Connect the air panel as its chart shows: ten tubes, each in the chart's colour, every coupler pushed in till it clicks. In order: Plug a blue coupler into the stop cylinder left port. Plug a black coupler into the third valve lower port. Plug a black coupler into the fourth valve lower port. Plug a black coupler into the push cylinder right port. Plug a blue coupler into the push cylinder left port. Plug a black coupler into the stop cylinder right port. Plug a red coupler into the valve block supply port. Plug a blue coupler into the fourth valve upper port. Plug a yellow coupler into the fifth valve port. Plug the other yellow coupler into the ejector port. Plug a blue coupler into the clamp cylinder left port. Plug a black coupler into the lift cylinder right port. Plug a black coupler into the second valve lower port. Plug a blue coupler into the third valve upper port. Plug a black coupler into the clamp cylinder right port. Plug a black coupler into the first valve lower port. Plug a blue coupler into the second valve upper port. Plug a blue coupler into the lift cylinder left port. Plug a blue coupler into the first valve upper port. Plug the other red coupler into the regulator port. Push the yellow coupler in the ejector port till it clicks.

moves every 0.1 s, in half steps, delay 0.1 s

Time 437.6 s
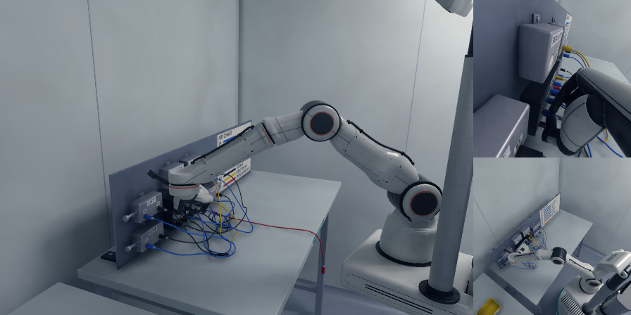C515 R449630549468588534544482588000t525552655i526578657m510564588r485562579l469559572e552536494

R489492502
R489492502
R489492502
R487492502
R487494502
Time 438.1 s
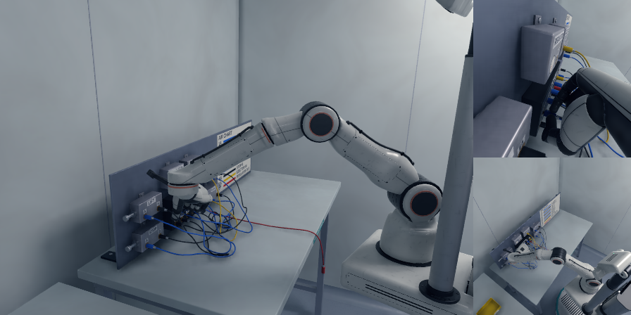C515 R448630550468588534544482588000t525552654i526578657m510564588r485562579l469559572e552537494

R489494502
hold
hold
R496496501500500500500t503510496i502490495
R500498500t500501500i500499500
Rt500499500i500501500l500500501
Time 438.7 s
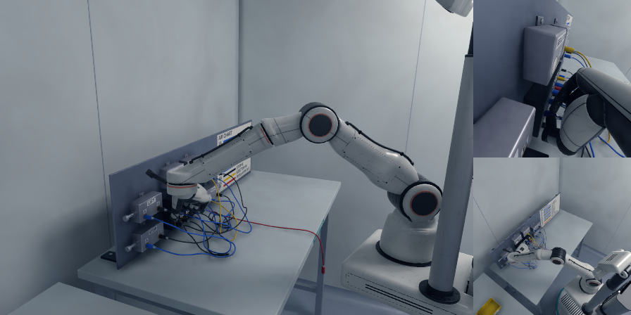C515 R447630550468588534544482588000t525552655i526578657m510564588r485562579l469559572e552537494

R502498500t500498500i500502500l500500501
Rt500497500l501500500
Rt500497500i500502500l501500500
R509492495t500492500i499510499m500499506r500499502l500499502
R515486493i498512499m500499508r501497508l502496505
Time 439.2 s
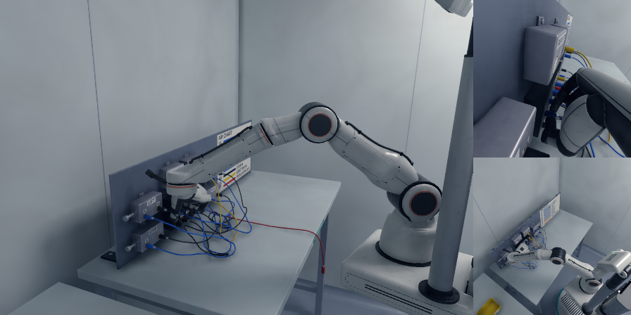C515 R447630550468588534544482588002t525549655i526582657m510564589r485562579l468559572e552537494

R527478486t500496500i499507499m499499508r500498505l501498504
R536476482m499500509r500498508l501498507
R525484486i500499500m499500508r500498507
R511494496m500499505r500499507l501499505
Rm500500503r500500503
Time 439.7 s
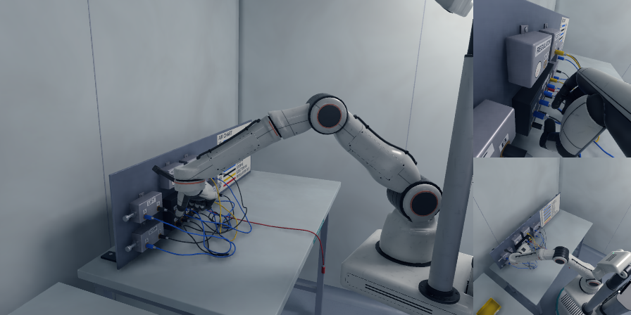C515 R453626546467588534544482588012t525543655i524591656m509562603r486557591l469556582e557531492

Ri500499500m500500502r500500502l501500502
Rl501500502
hold
hold
R504496499
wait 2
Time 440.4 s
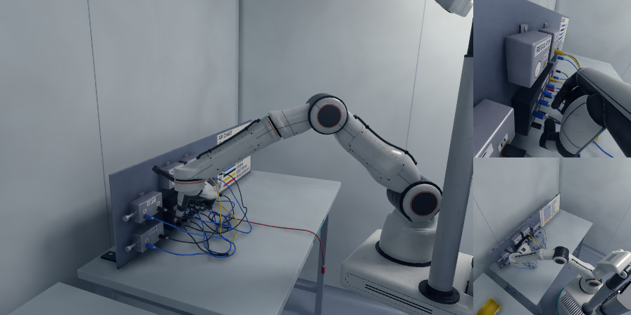C515 R453626546468588534544482588011t525543655i525591657m509562605r486557594l470555585e557531492

hold
R515488495
R528476489500498500500
R539466488500492500500
R544466491500484498500
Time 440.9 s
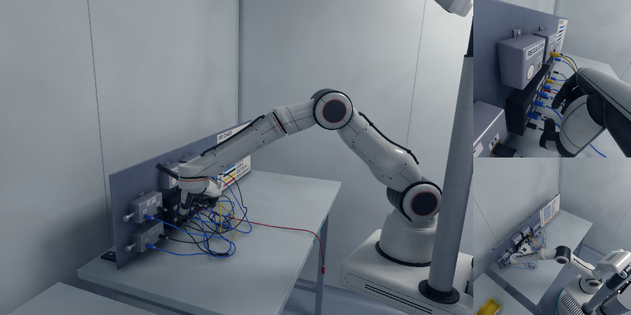C515 R458622545467588533541482589011t525543655i525591657m509562605r486557594l470555585e562525491

R543472497499472496500
R540478501499462494500t499500500
R546480504499452494500
R550482505499446494500
R554482505499442494500
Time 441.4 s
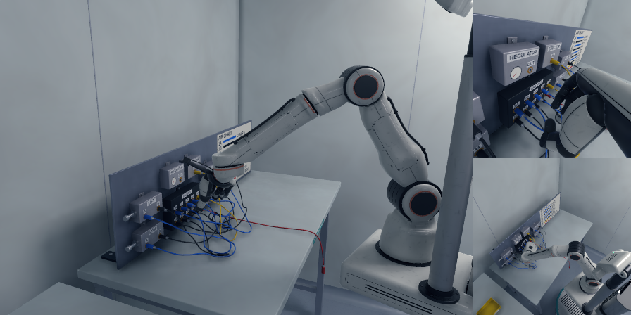C515 R469616544461590519503481598011t524543655i525591657m509562605r486557594l470555585e584510494

R552484503499442494500
R554486503499442494500
R554490503499442496500
R556494504499442496500
R558496506499442494500
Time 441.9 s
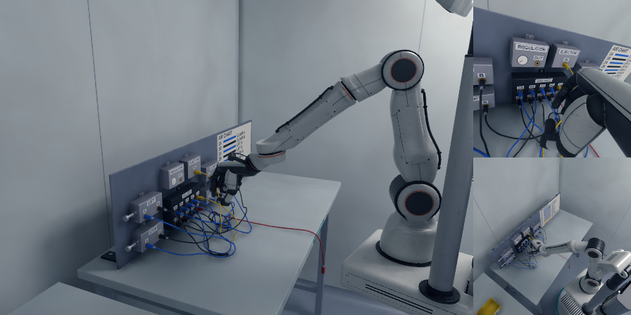C515 R484614543462593497449482584011t524543655i525591657m509562605r486557594l470555585e609502495

R559498508497442493500
R561500511497440495500
R563504513497442495500
R564506515497442493500
R566510519495442493500
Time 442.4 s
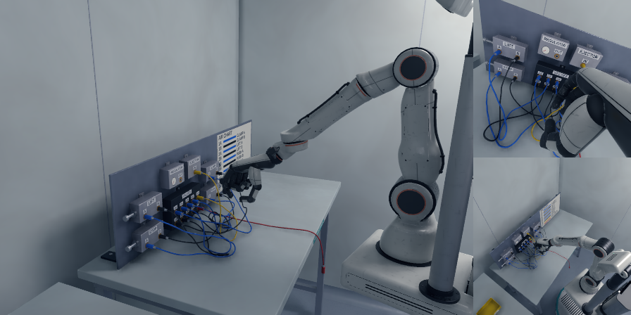C515 R501615544476594478411487544011t524543655i525591657m509562605r486557594l470555585e615501497

R569516524493440491500
R571520526494440489500
R570522528494442489500
R570526530494442489500
R570528532492442488500
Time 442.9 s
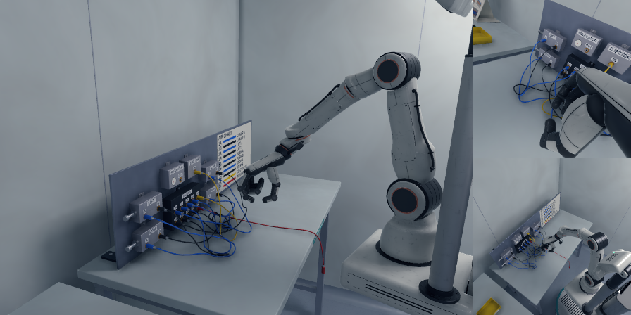C515 R521620550500594467401496490011t524543655i525591657m509562605r486557594l470555585e607505512

R571532535492440488500
R569534534492442488500
R567536534490442488500
R563538535490442488500
R553536534490448490500
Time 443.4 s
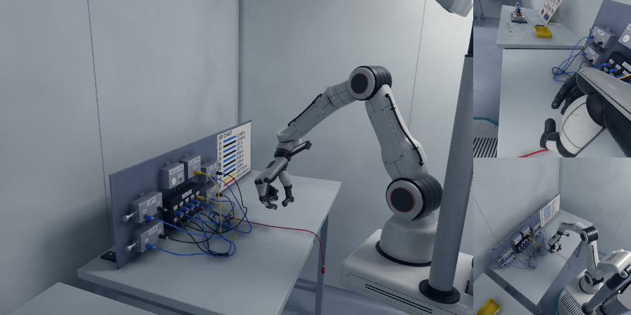C515 R542629559527591467421502439011t524543655i525591657m509562605r486557594l470555585e596516532

R544532528489458492500
R537536523493466493500
R526540517495474495500
R514544511497484495500
R505544505
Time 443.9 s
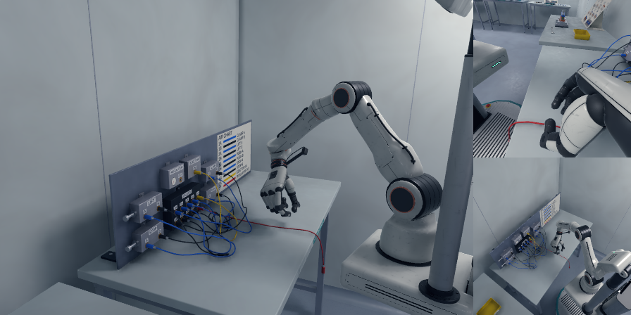C515 R551640564540587471441500419011t524543655i525591657m509562605r486557594l470555585e589527543

R502526500
hold
hold
hold
hold
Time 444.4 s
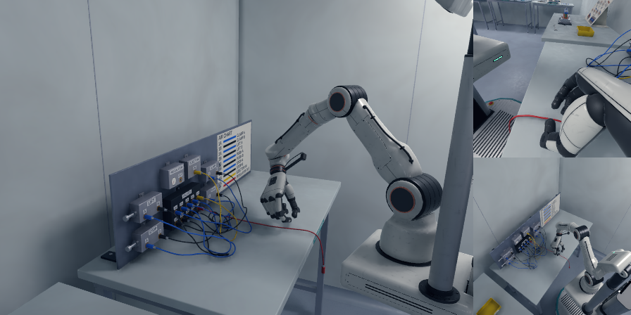C515 R551643565541587471442500419011t524543655i525591657m509562605r486557594l470555585e588528544

R500500498
R498502498
hold
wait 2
R516500489t500501500
R532504477t501503499i501497499m500500498r500500498l500501498
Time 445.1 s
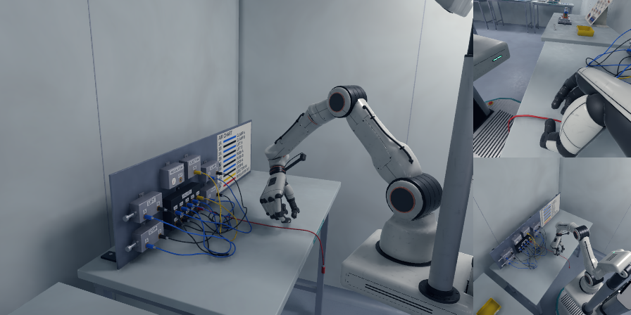C515 R552644564541586471442501419011t524544655i525591657m509562605r486557594l470555585e588528544

R539512474t501500500i500499500m500500501r500500499l500501500
R532516477t500502499i500497499m500500499r500500499l500500499
R523520484t500500501i500499500m500500502r500500501l500500501
R514522490t500501500i500498500m500501500r500500501
R507524493t500503499i500496499m500500497r500501497l501500497
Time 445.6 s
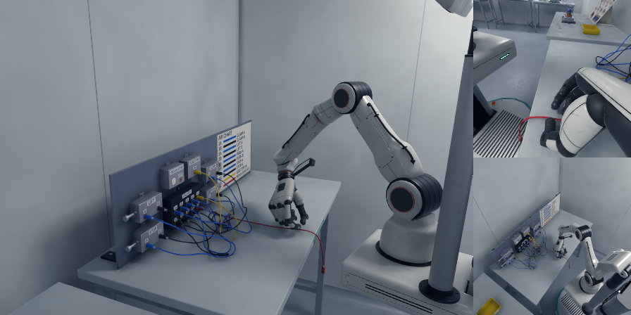C515 R559649559541587471441500419008t525545655i525589656m509561605r486557594l469556584e591526543

R505522497t500499500i500500501m500500501r500500501l501500500
R502518498i500501500m500500502r500500501
R500514500t500501501i500498501
R500508500t500504500i501495500
Rt499505500
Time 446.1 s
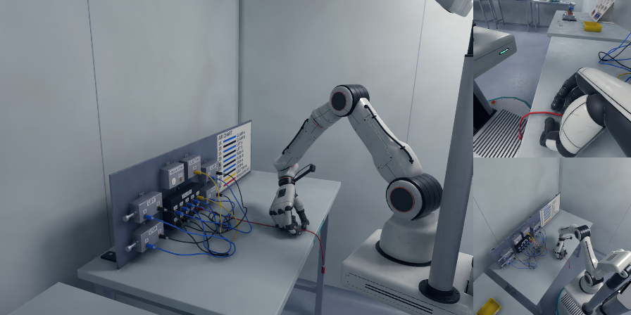C515 R560653558541587471442501419005t526547654i526585656m509562605r486557594l470556584e589528545

Ri500496500
Rt499503501i500496501
Ri500496501
Rt499503501i500496501
Rt498503500i500495500
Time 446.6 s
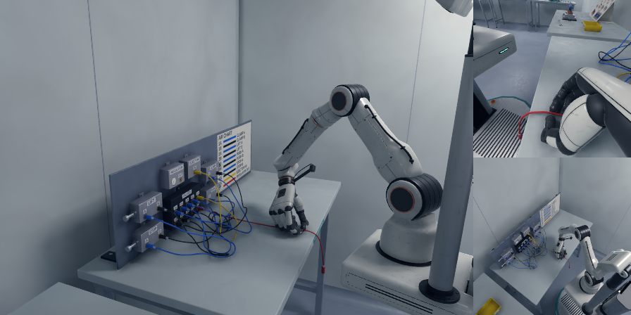C515 R560653559541587471442501419000t526551655i526579657m509562605r486557594l470556584e589528545

Rt498504500i500495500
Rt498504500i500495500
Ri501495500
Rt499504500i501495499
Rt499500499i500499499
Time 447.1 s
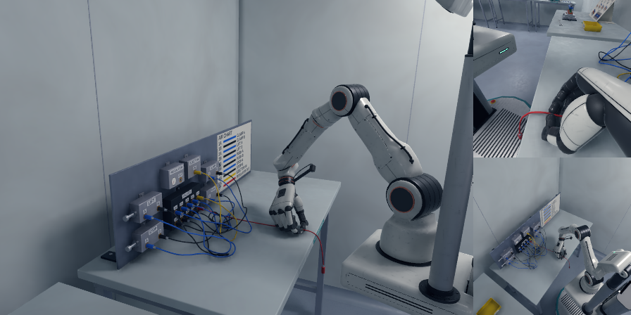C515 R560653559541587471442501419000t526554655i527574657m509562605r486557594l470556584e589528545

Rt499503498i500497498m500500499r500500499l500500499
Rt499505497i501495497m500500495r500500496l500500496
Rt499507498i501494498l501500496
Ri501494498m500500495r500500496l501501496
Rm500500496r500500496l501501496
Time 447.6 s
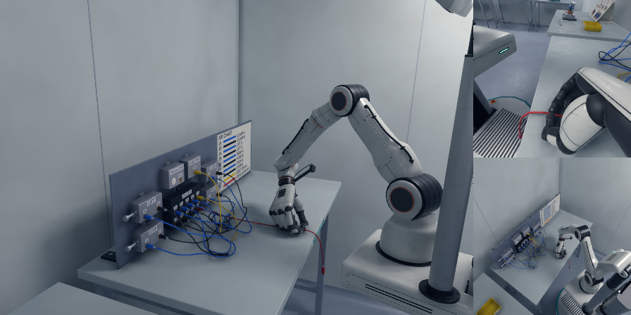C515 R560653559541587471442501419000t526554654i527573656m509562600r486557589l470556580e589528545

Rm500500496r500500496
Ri501495497m500500496r500501496l500501497
Rm500500496r500501496l500501497
Rm500500496r500501496l500501497
Rm500500496r499501496l500501497
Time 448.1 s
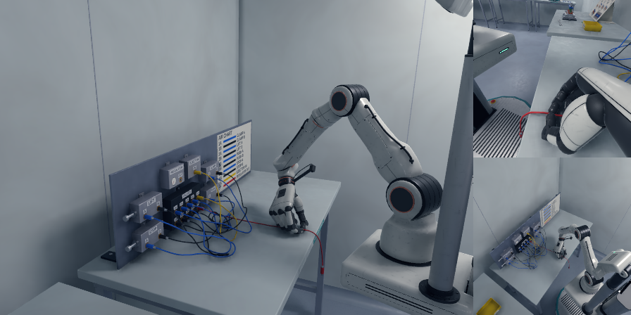C515 R560653559541587471442501419000t526554654i527573656m509562593r486558583l470558575e589528545

Rm500501496r499501497
Rr499502498l500501498
Rm500502498
R503490496r500502499
R503470496
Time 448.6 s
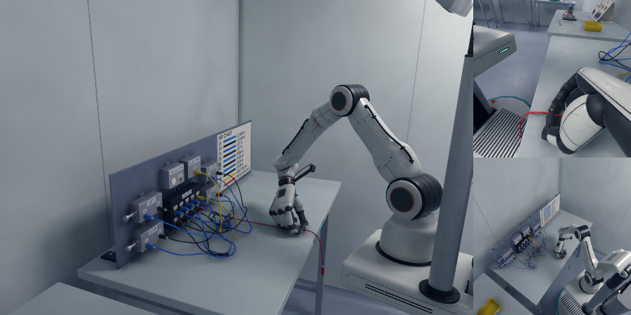C515 R560653558541587471442501419000t526555654i527573656m509564589r486560580l469559572e590527544

R502464498t499505498i501495498
R502480498t499503499i500497499m500500501l500500501
Rm500499502r500500501
hold
Rm500499503r500499502l501499502
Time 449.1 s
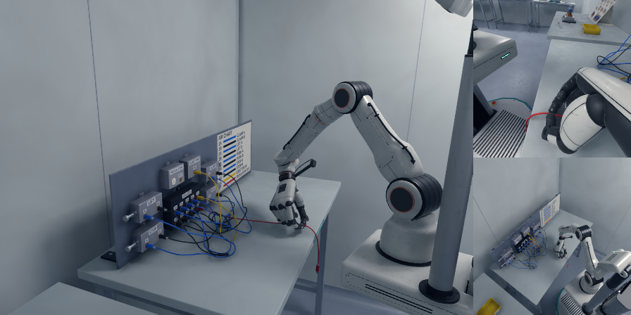C515 R560648558541587471442501419000t526555655i527574657m509563590r486561580l468559573e591525542

Rm500500503r500499503l501499503
Rm500500503l501499503
Rl501499502
Rm500500502r500500501
hold
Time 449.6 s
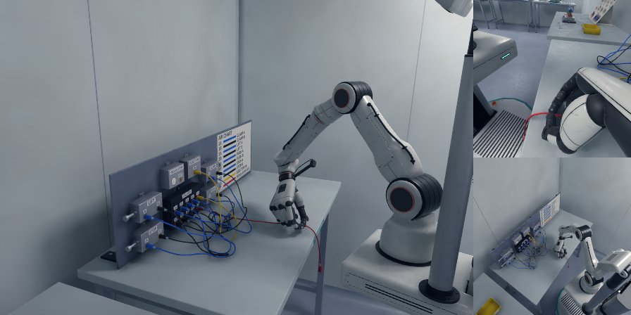C515 R560648558541587471442501419000t526555655i527574657m510563594r486559584l469558576e591525543

hold
hold
hold
hold
hold
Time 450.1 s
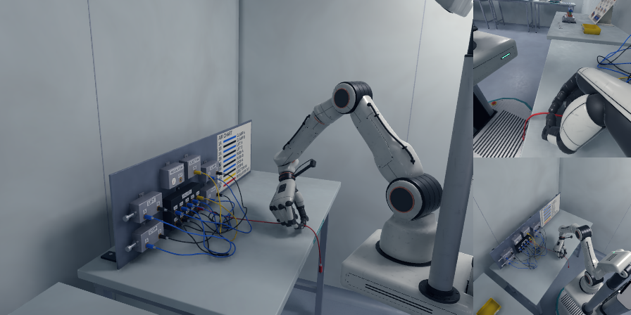C515 R560648558541587471442500419000t526555655i527574657m510563595r486559584l469557576e591525543

hold
hold
hold
hold
hold
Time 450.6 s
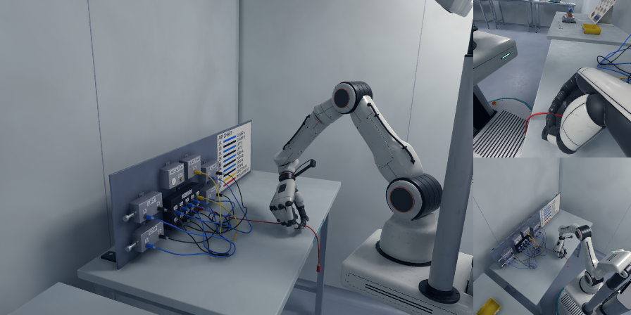C515 R560648558541587471442501419000t526555655i527574657m510563595r486559584l469557576e591525543

hold
hold
R498482502500504502500
R495464507500510502500
R492446513498518502500
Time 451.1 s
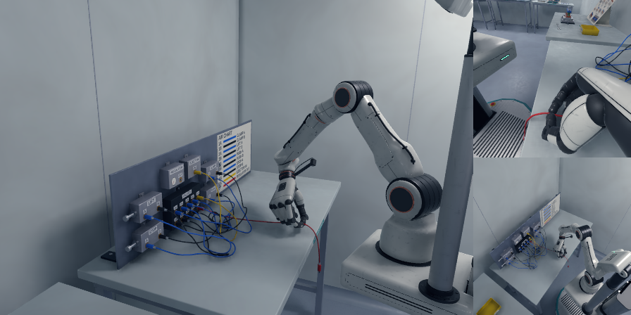C515 R559644559539587470439500421000t526555655i527574657m510563595r486559584l469557576e592523541

R489434518496524501500
R486426524498526502500
R483428528498526502500t499504498i501496498m499500499r500500499
R482430535498530502500m499500498r499500498l500501499
R481436541498530502500t499505497i501495497m500501497r499501497l500501498
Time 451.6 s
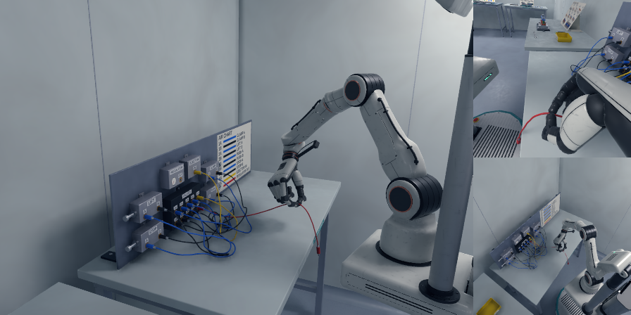C515 R554626566529587460421497438000t526555655i527574657m509563594r486559583l469558576e599518538

R481446553498532502500t499506497i501494497m500501497r500501497l500501497
R481460564500534502500m500501497r500501497
R482486570499534504500i501494497r500501498
R483506574501534506500l501501499
R485524575503532509500m500500499
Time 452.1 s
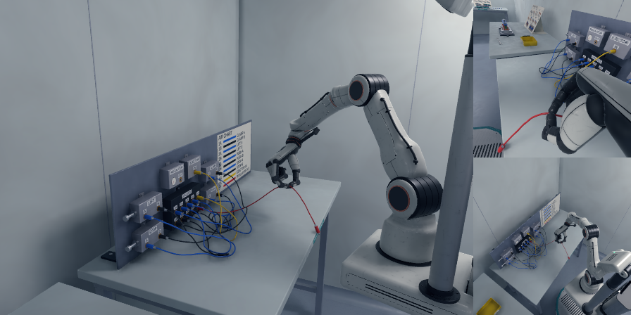C515 R547618583512587453406494465000t526555655i527573657m509564590r486561580l469559573e603520543

R487532575504530511500
R490540569504526511500
R493548564505522509500
R492556557503516507500
R487562553502510502500
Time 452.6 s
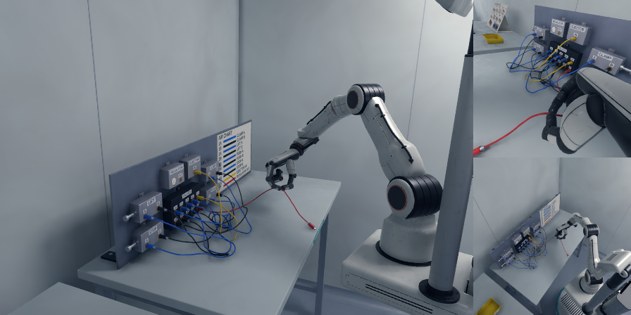C515 R543630602495588453402487487000t526555655i527574657m509564589r486561580l469560572e605530554

R482566546501502494500
R479570541498494486500
R478568535497490483500
R478562531499492484500
R486550524502496488500
